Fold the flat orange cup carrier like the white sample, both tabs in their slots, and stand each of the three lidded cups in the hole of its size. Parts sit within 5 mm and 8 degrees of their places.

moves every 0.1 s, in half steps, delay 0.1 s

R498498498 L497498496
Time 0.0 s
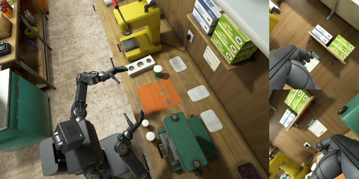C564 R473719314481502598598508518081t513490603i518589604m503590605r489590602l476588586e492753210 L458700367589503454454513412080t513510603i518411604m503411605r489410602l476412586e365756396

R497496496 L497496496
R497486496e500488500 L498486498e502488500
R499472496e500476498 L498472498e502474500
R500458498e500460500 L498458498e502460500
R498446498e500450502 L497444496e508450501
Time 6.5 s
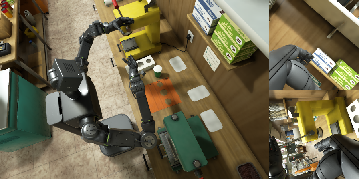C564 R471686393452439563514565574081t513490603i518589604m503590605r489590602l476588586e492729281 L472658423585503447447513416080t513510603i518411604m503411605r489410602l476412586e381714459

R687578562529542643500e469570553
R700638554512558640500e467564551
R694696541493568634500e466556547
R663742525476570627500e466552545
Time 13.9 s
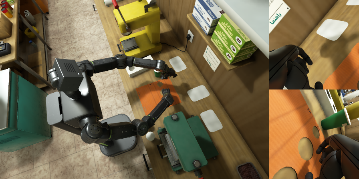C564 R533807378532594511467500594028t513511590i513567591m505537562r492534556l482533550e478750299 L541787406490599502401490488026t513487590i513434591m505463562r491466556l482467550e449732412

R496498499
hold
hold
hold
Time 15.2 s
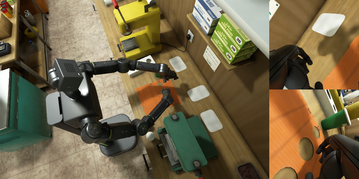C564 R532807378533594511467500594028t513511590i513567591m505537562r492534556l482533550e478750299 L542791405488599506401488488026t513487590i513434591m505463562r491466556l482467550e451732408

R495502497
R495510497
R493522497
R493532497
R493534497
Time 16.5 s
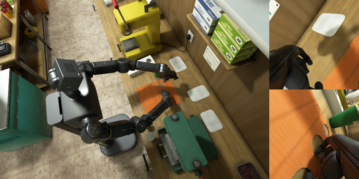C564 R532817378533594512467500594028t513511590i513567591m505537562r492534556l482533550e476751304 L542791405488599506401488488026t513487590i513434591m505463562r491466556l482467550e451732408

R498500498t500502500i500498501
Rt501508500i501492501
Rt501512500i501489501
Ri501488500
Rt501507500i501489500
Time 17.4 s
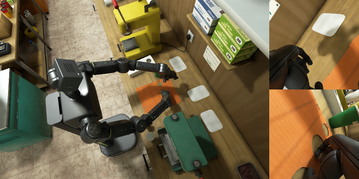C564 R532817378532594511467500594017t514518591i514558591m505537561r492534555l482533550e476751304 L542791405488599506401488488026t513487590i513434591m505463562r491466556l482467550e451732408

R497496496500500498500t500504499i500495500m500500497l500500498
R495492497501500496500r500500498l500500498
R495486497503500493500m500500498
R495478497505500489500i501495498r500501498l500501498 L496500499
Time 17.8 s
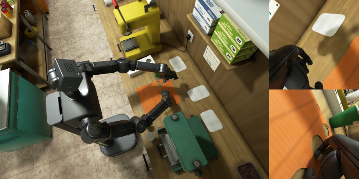C564 R532817378533594511467500594016t514519591i514557592m505537558r492534552l482533547e476752303 L542791405488599506401488488026t513487590i513434591m505463562r491466556l482467550e451732408

R493468497504500485500t500505498i501493498m501500498r500501498 L496500499500502498500
R489462495506500483500t500505498i501492497m501500498r500500498l500501498
R487454496507500479500m500500498r500500498 L494500499
R487450494509500477500t500506498i501491497m500500498r500500498l500501498
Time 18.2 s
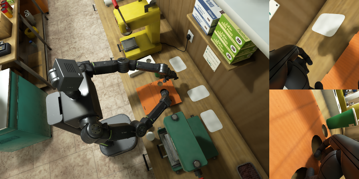C564 R531811377541590514467501594015t514519591i514557592m506537556r492534550l482534545e475755294 L542791405488599506401489489026t513487590i513434591m505463562r491466556l482467550e450732409

R485446494510500474500i502490496m500500498 L496500499
R485450494510500474500t500507497r500501498l500501498 L496500499
R487458496509500479500i502490495m500501498
R490470497506500485500 L496500499
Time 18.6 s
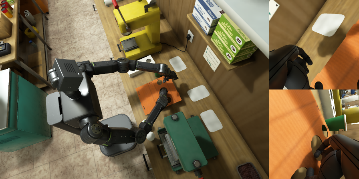C564 R530804377553583518467500594015t514519591i514557593m506537554r492535548l482535544e474757287 L542791405488599506401489489026t513487590i513434591m505463562r491466556l482467550e450732409

Rr499501499
R496492499
hold
hold
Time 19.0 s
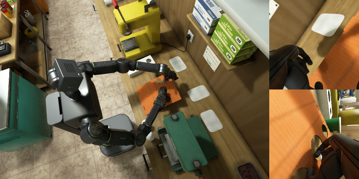C564 R529800377558579520467500594016t514519591i514557593m505538553r491536547l481535543e473758284 L542792405488599506401489489026t513487590i513434591m505463562r491466556l482467550e450732408

L496504499
L493510497498502502500
L487518494
L482522490
L475520492500502498500
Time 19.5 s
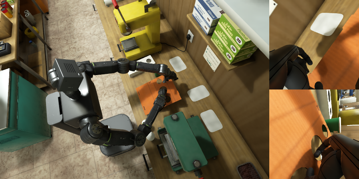C564 R529800376558579520467500594016t514519591i514557593m505538553r491536547l481535543e473758284 L542793405487599506401488490026t513487590i513434591m505463562r491466556l482467550e450733408

L470516490501502494500
L473510492502502484500e465526549
Rt500505498i501492497 L477510493502502473500
Rt500502499i500497499 L485506496501502467500
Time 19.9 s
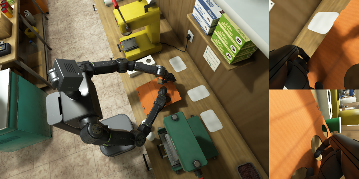C564 R529800376558579520467500594016t514519591i514557593m505538553r491536547l481535543e473758284 L538797403493600507401494491026t513487590i513434591m505463562r491466556l482467550e444738416

Rt500499500i500501500 L489506495501502467500i500501500
Rt500498500i500502500 L493502497500502474500
Rt500497500i500503500 Lt500498500i500503499
Rt499493500i499508500m500499504r500499503l500499503 L496500499501502492500t500495499i501506498m500500498r500500498l500500498
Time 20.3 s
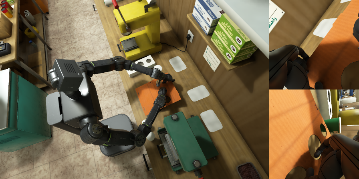C564 R529800377558579520467500594017t514518591i514558593m505538553r491536547l481535543e473758284 L537798403510599508401511492026t513487590i513433592m505463562r491466556l482467550e438742421

Rt498492500i499510499m500498506l501498504 Lt500493499i501508498m500500497l501500498
R496494499t498495499i499508499m500499507r500498506l501497504 Lr500500497
R493486497m500500505l501499504 L498498498500500498500t500496500i500503499m500500497l501500498
R487476494500502500500t501500499m500500504r500500503l500500503 Lt500497500r500500498
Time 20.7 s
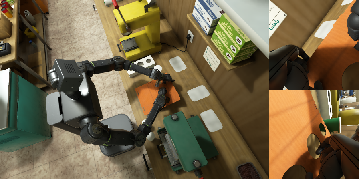C564 R529799376558579520467500594029t512511591i513568592m505536559r491534551l482533547e473758284 L537798403512599508401512492022t513485590i514437591m505463560r492466553l482467548e438743421

R480468491500504502500t501498500i500502500r500501503 Lt500499500i500501499m500500497r500500498l500500498
R466472487501512510500t501493506i500507506r500500502 Lt500500501i500500499
R455482484502520516500t500489511i500512513l500500501 Lt501501501m500500499r500499499l500499499
R445494484503530522500t501490512 Li500499500m500500501r500499500l500499500
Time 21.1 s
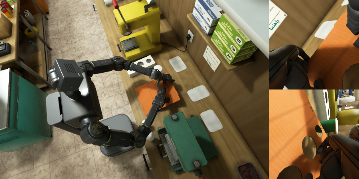C564 R525795375556581518471499596035t513507594i513573595m505536562r491534555l482533549e472760280 L537798403512599508401513492021t513484590i513436591m505463557r492466551l482467546e438743421

R437504485501534524500t501492508i500505506r500500501 Lt500502501m500500502r500499501l500500501
R433510483502538526500t499497503 L498498500m500500503r500500502l500501502
R433514483502538528500t499499501
R433514481502540528500
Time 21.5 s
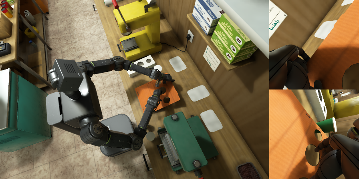C564 R516796372548587510488495599048t514498604i513581604m505536562r491534555l482533550e467764279 L537798403512599508401513492022t513485590i513436592m505463558r492466552l482467547e438743421

R433514483502538528500 Lm500500501r500500501l500500501
R433514483502540528500
R433514483502538528500 Lm500500501
R435514481502538526500 Lr500500501
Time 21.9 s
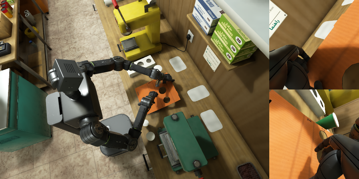C564 R503799369532595501515494599048t513498604i513581604m505536562r491534556l482533550e455772279 L537798403512599508401513492023t513485590i513436592m505463560r492466554l482467548e438743421

R435514481502538526500
R435514481502538528500
R435514481502540528500
R435516481502538528500e455514496 Lm500500501l501500501
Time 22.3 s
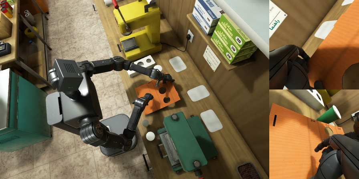C564 R493801366519598498535496594048t513498604i513581604m505536562r491534556l482533550e448775279 L537798403512599508401513492023t513485590i513436592m505463561r492466554l482467549e438743421

R437518481502536526500e466508489
R447524483501530522500e472506488
R458530488500524516500e473508494 L498500498500500498500
R475536493501514510500e477506497 L493500497497500492500
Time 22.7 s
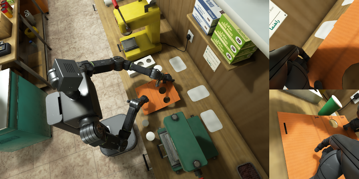C564 R482804363503600497554501584048t513498604i513581604m505536562r491534556l482533550e440777277 L537798403512599508401513492023t513485590i513436592m505463561r492466554l482467549e438742421

R487540496 L489498495496502488500
R494538499500502502500 L483496494493502481500
R496534499 L481498493493502479500
R498526498 L483498492493502479500
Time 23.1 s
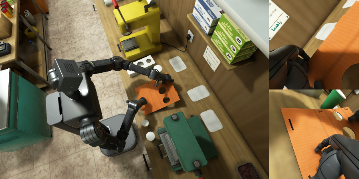C564 R479811362498600497559503580048t513498604i512581604m505536562r491534556l482533550e436778276 L536798402519598505402519492023t513485590i513435592m505463561r492466554l482467549e434745423

R498522498 L487498494494502485500t501501500i500500499m500500501r500500501l500500501
L492498497497502490500
hold
Ri502498501 Lt500501500m500501501
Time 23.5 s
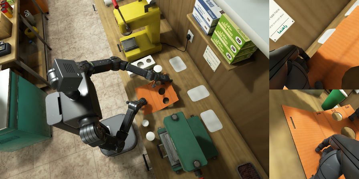C564 R479813362499600498560502580049t513498604i511582604m505536562r491534556l482533550e436778276 L534797401527596502404527493025t513486590i513434592m505463562r492466555l482467550e430748425

hold
R498510498
Ri503498502 L498498498
L493494497499500496500t499505501i499495501
L485488494501500492500t499509506i499490506
R498512498i503498501 L470476490501500482500i499489506m500500499
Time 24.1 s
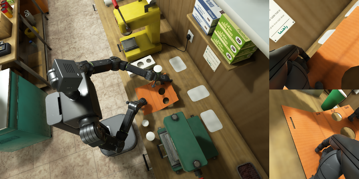C564 R479813362499600499560501580048t513498604i512581605m505536562r491534556l482533550e436778276 L534797401528596502404528493027t513488591i513433592m505464563r492466555l482467550e430748425

Ri503498500 L454460486502502471500i501492505
L439452482503502463500
L432448479502502457500
L432450477502500455500i501505500e410548509
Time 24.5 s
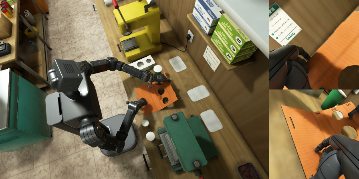C564 R479813362499600499560501580048t513498604i512581605m505536562r491534556l482533550e436778276 L527791399543590503410543494043t512496596i512417598m505464562r492466555l482467550e417755429

Ri503497501 L432456475503500453500i501508500
L432464475504500455500i501511500
L432476473504502457500i501513500
L430490476503502461500i502514500
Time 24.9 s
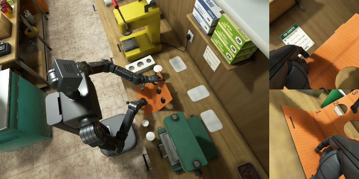C564 R479813362499600499560501580048t513498604i512581604m505536562r491534556l482533550e436779276 L517782395565576505425565494043t512496596i512416597m505464562r492466555l482467550e402763428

L430506474503500467500i502515500
L430518476503500475500i502513500e415540454
L430530476501500482500i502515500e421532457
Ri503496501 L434540477500500488500i502519501e428524464
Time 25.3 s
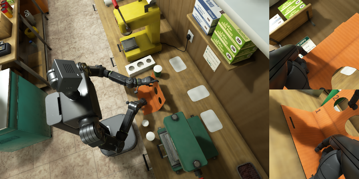C564 R479813362499600499560501580049t513498604i512582604m505536562r491534556l482533550e436778276 L506780391578562505438578496043t512496596i513416596m505464562r492466555l482467550e388770421

L436544479501500492500i501519500
Ri503495501 L449540483i501515500m500499501
L464534489500500500500
L494522499501500504500
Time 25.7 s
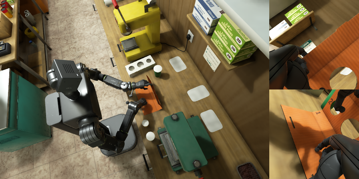C564 R479813362499600499560501580049t513498604i512582604m505536562r491534556l482533550e436778276 L496786388581558505442581496037t512496596i513427596m505465561r492466555l482467550e380772417

L530510510499500510500i500511500
Ri503494501 L562502522500500514500i500510500m500498502
L583500529498500516500
L589504532499500518500
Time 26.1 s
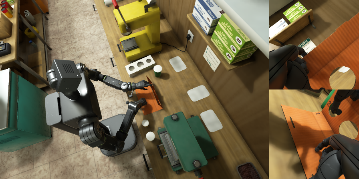C564 R479813362499600499560501580049t513498604i512582604m505536562r491534556l482533550e436778276 L499787389579561505439579495037t512496596i513428597m505465561r492466555l482467550e382772417

Ri503494502 L589512530499502518500i501509501e590476524
Ri503494502 L583520529500502516500i501509501e583478516
L572524524i501509501e571482504
Ri503494501 L557526520m499497503e553494488
